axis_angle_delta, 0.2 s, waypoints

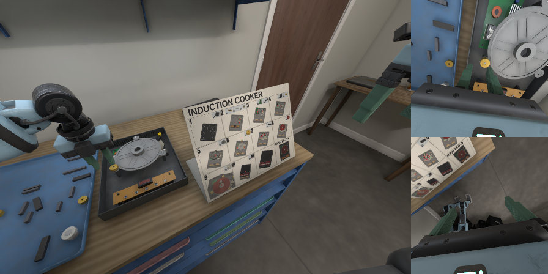R 402 -420 1155, 0 0 -100, 0 -100 0, 110. L 520 274 958, 1 0 -100, 34 -94 0, 31. Base. Camera 203 -11 1305, 75 -10 -65, -13 -99 0

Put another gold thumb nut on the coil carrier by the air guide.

right position: 0.0 0.0 0.0
left position: -0.7 0.8 0.0; rotation: 0.01 0.03 1.00 9.5
base: 0.0 0.0 0.0
